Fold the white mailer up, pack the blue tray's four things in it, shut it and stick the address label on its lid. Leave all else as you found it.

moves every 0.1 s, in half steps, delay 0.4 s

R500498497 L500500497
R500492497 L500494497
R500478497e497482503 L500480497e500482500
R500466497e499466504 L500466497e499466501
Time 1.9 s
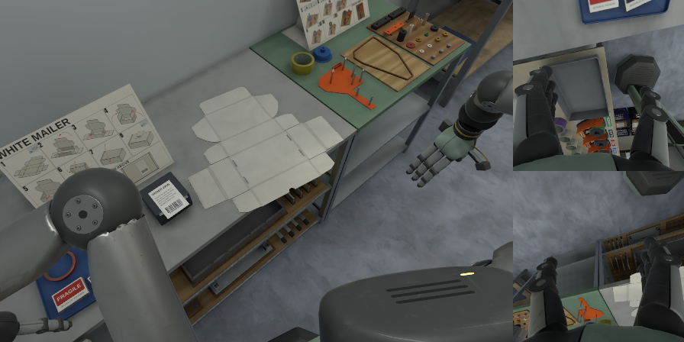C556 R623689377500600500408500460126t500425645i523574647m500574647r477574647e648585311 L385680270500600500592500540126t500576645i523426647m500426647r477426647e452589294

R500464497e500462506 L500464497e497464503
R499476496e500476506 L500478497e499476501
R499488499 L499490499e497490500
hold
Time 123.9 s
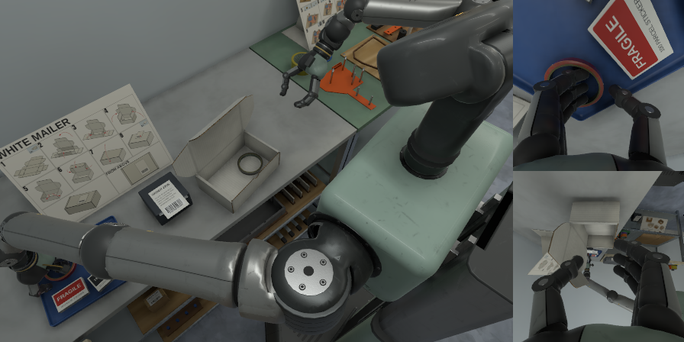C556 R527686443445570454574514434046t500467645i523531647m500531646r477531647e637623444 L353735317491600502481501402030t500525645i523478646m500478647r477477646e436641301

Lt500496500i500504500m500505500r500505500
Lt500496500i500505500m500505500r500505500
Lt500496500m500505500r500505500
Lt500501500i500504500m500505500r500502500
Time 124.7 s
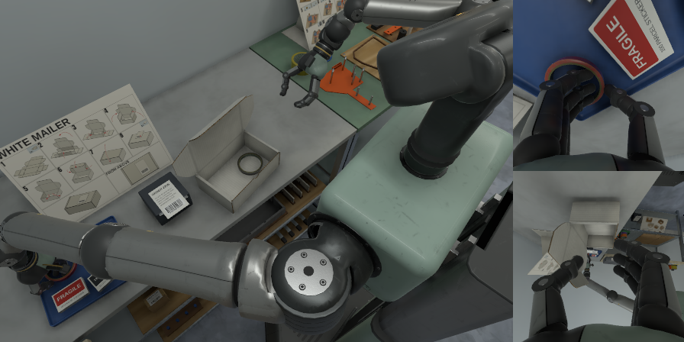C556 R527686443445570454574514434046t500467645i523531647m500531646r477531647e637623444 L353735318491600502482501402010t500517645i523484647m500489647r477487647e436641301

Lt500487495i500507498m500503497r500508497
Li500508498
L501496496t500489496e504510507
L500468494r500507498e503502514
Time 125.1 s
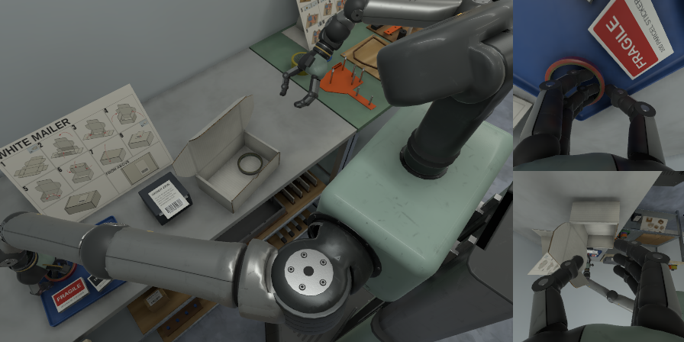C556 R527686443445570454574514434046t500467645i523531647m500531646r477531647e637623444 L353735317491600502482501402006t500518645i523484646m500494647r477486647e436641301

L500434497e497472508
L510414501499498501500m500503499e486428486
L531406506e479406453
L552426513e482416425
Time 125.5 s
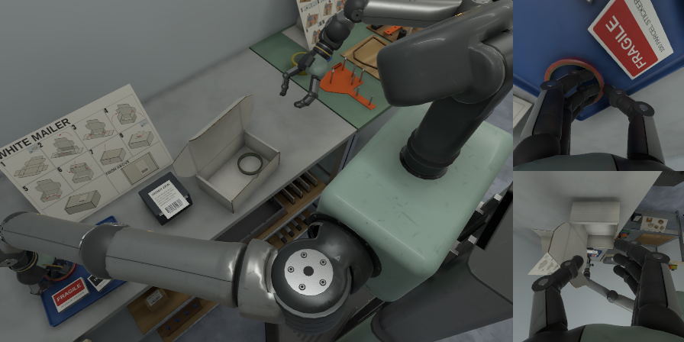C556 R527686442445570454574514434046t500467645i523531647m500531646r477531647e637623444 L353734317492600502482501402003t500516644i523485646m500495645r477488646e436641302

L568456520
L575478524
L585488531i500508496m500504498
L605492543
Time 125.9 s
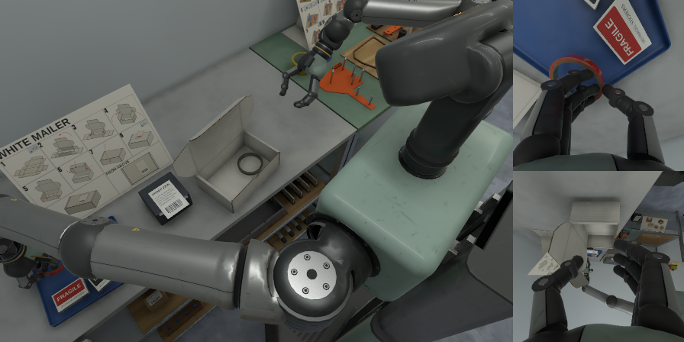C556 R527686443445570454574514434046t500467645i523531647m500531646r477531647e637623444 L356716319490600502482500402002t500515644i523485647m500494645r477489647e432623290

L622494548
L626494547501500499500e503490475
L624494545e501492490
L626496547501498496500e500496506
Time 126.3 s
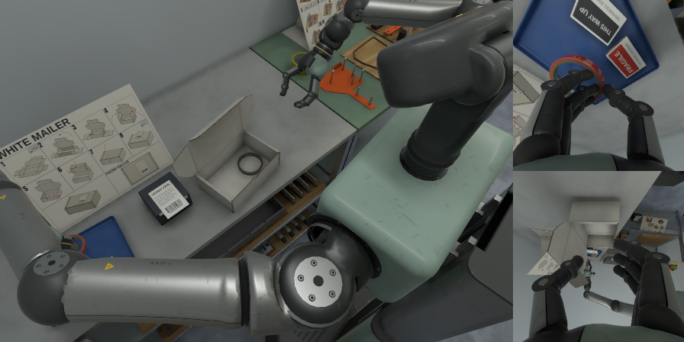C556 R527686442445570454574514434046t500467645i523531647m500531646r477531647e637623444 L373712325490600501482499402002t500515644i523485646m500495645r477488647e432617275

L622496548e499498518
L624496548e499496533
L622494545e499486541
L622494545e501476558
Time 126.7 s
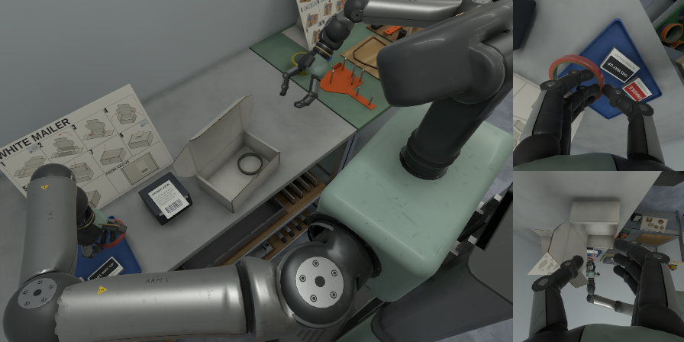C556 R527686442445570454574514434046t500467645i523531647m500531646r477531647e637623444 L400710336490599502482500402002t500515644i523485646m500495645r477488647e432615270

L619494548
L616496554e508486588
L609496564e515476600
L599496576500498500500e525482616
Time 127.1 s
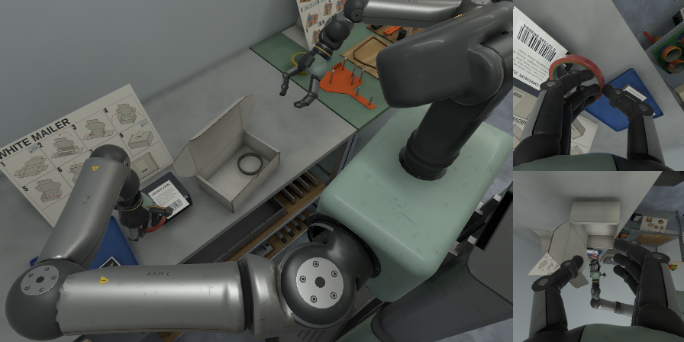C556 R527686443445570454574514434046t500467645i523531647m500531646r477531647e637623444 L427709347491600502483500402002t500515644i523485646m500495645r477488647e432612279

L592498586e531494616
L586500595e547488623
L582500596e556480616
L580498598e562496610
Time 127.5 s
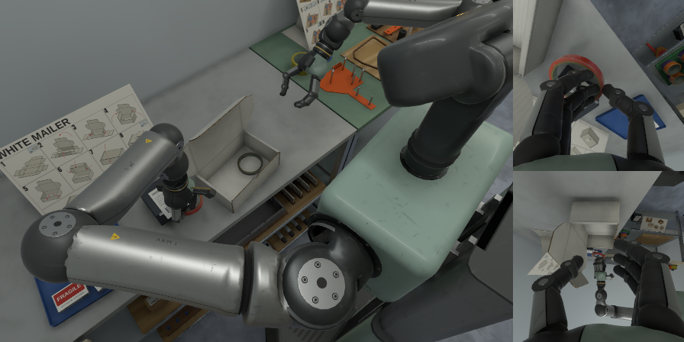C556 R527686443445570454574514434046t500467645i523531647m500531646r477531647e637623444 L451709361491600502483500401002t500515644i523485646m500495645r477488647e435608300

L582498596e566512603
L582498596e575512598
L573512588e575520586
L559540571e566538572
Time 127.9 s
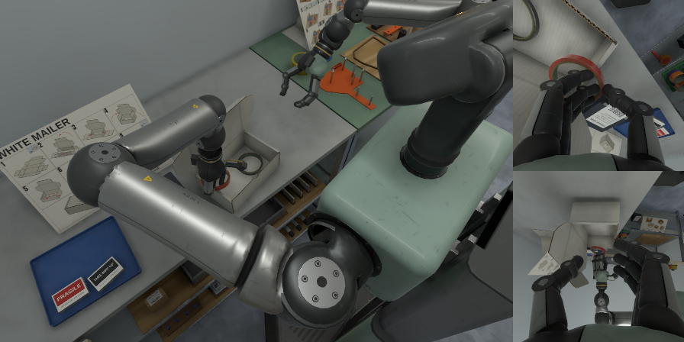C556 R527686443445570454574514434046t500467645i523531647m500531646r477531647e637623444 L470709382491600501484500401002t500515644i523485646m500495645r477488647e447605326

L538566544e548552551
L516582518e527558530
L503582500e511564514
Re496504501 L497562494t500491497i500508498r500508497e503554506
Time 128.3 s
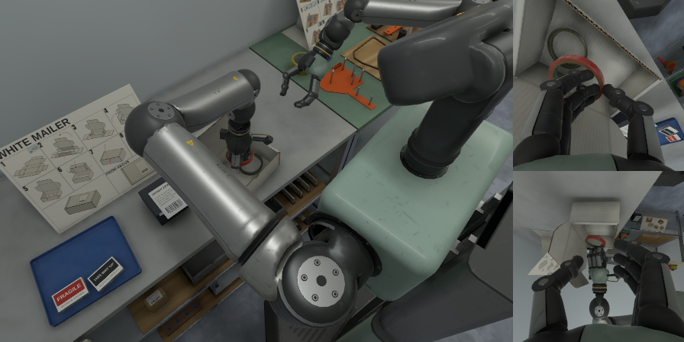C556 R527686443445570454574514434046t500467645i523531647m500531646r477531647e637623444 L487711403491600501484499401002t500515644i523485646m500495645r477488647e463610346

L499538496
L500516497
Lm500502500r500506498
hold
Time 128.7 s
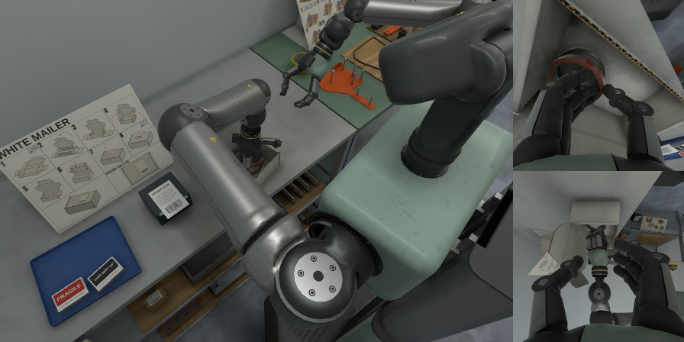C556 R527686443445570454574514434046t500467645i523531647m500531646r477531647e637623444 L491728407491600501484499401002t500515644i523485646m500495645r477488647e466622350

hold
Lt500494497i500504498m500501499r500503499
L499500496t500499500i500501500m500500499r500501500
L499498496t500501500i500499500m500499500r500499500
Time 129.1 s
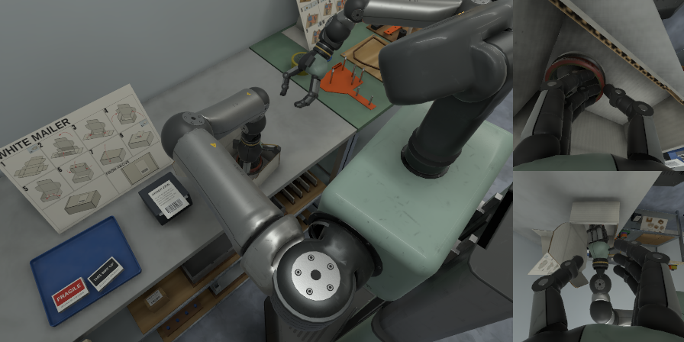C556 R527686443445570454574514434046t500467645i523531647m500531646r477531647e637623444 L491731408491600502484500401002t500516645i523485646m500496645r477490646e467624350

L501496496m500499500
L501496496t500501500i500499500m500498500r500498500
L500496497i500499500r500498500
L500494497t500504499i500495499m500495500r500494500
L500486497t500508499i500490499m500487501r500488500
L500448497t500511500i500489500m500482502r500487501
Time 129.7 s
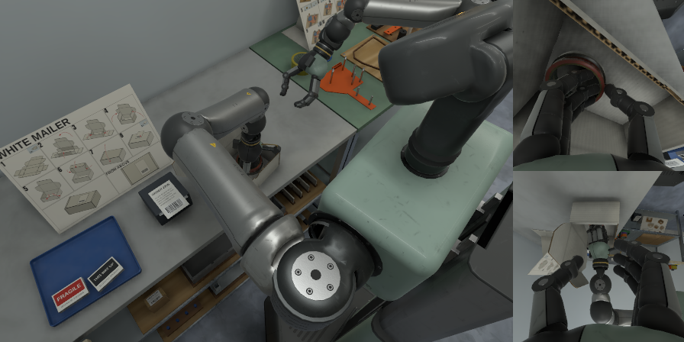C556 R527686443445570454574514434046t500467645i523531647m500531646r477531647e637623444 L491731408491600502484500401005t500518645i523484647m500495645r477489646e466624350

L497408494500498500500t500512501i500489501m500481502r500487501
L483398477500494500500t500512501i500489501m500484501r500488501e482422476
L466416455500488500500t500512500i500489500m500486500r500488500e468422459
L444450426500480497500t500513500i500489500m500487500r500488500e445450436
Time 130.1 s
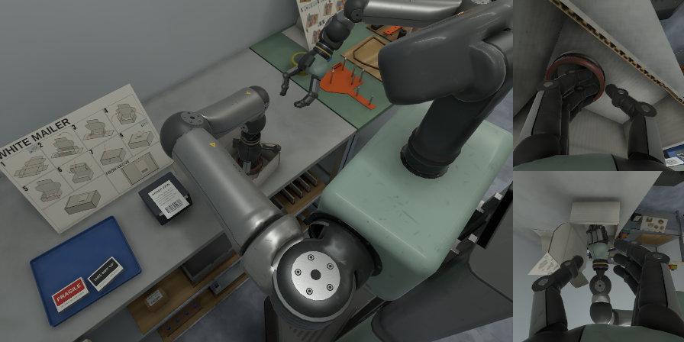C556 R527686443445570454574514434046t500467645i523531647m500531646r477531647e637623444 L491729407491600501484500401018t500523644i523478646m500487645r477481646e466621349

L424482404500474497500i500491500m500490500r500490500
L417500397500472497500t500506500i500495500
L417500399500472497500
L415502401500472497500m500498500e442502400
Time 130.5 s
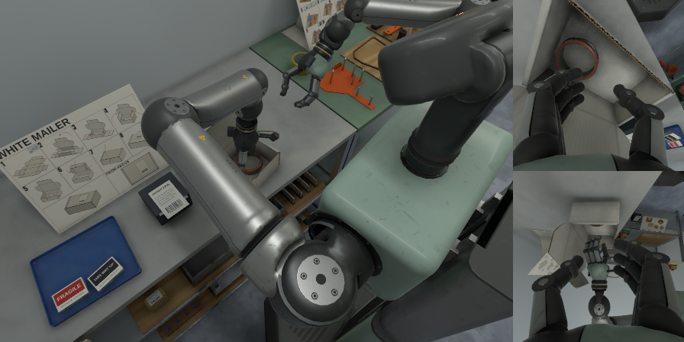C556 R527686443445570454574514434046t500467645i523531647m500531646r477531647e637623444 L486709401491600502490501400051t500536645i523465647m500467647r477466647e457606339

L412504407500472497500e452498398
L405508414500472497500
L400512419500472497500
L395514421500472497500
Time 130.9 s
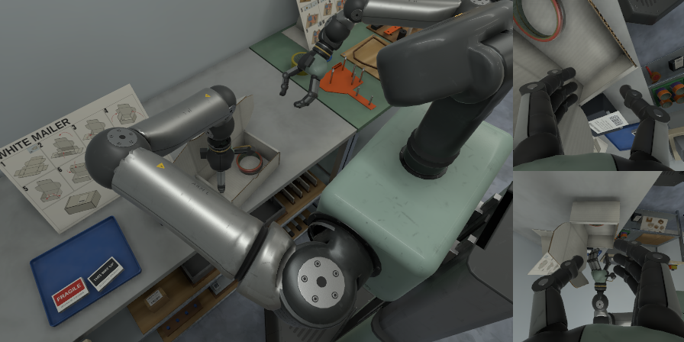C556 R527686443445570454574514434046t500467645i523531647m500531646r477531647e637623444 L467709379493600501511502401066t500543645i523458647m500459647r477459647e441606316

L395514424500472497500
L393516424501472499500
L393516424500472500500
L395514426500472500500
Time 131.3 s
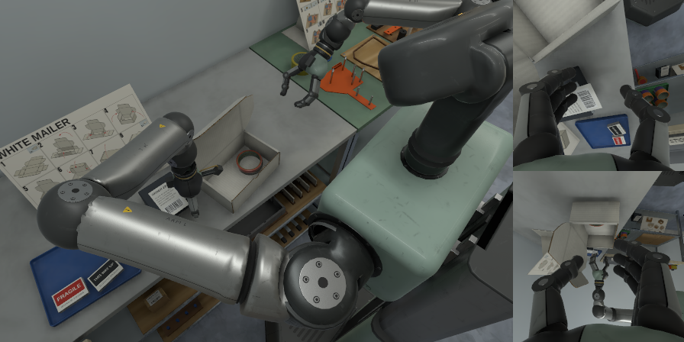C556 R527686443445570454574514434046t500467645i523531647m500531646r477531647e637623444 L446711361495600500532502405067t500543645i523458647m500459647r477459647e434609293

L394514425501472499500e500512452
L394514425501472499500
L397514428501474499500
L397516425500474500500
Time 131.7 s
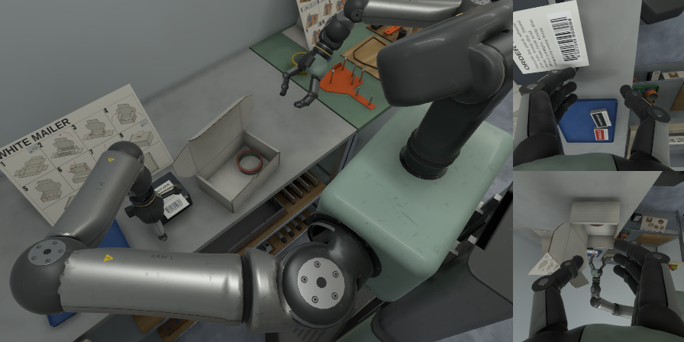C556 R527686442445570454574514434046t500467645i523531647m500531646r477531647e637623444 L423715344497600499552501414067t500543645i523458647m500459647r477459647e432613276

L403514431500474500500
L441506458500484500500e499504507
L483500486
hold
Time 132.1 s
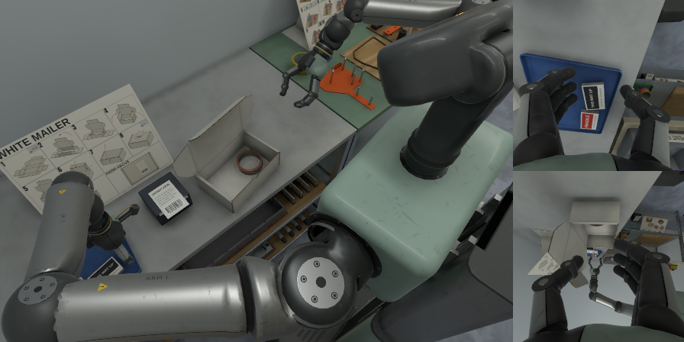C556 R527686442445570454574514434046t500467645i523531647m500531646r477531647e637623444 L399718328499600500569500427067t500543645i523458647m500459647r477459647e432616268

hold
hold
hold
L499498501
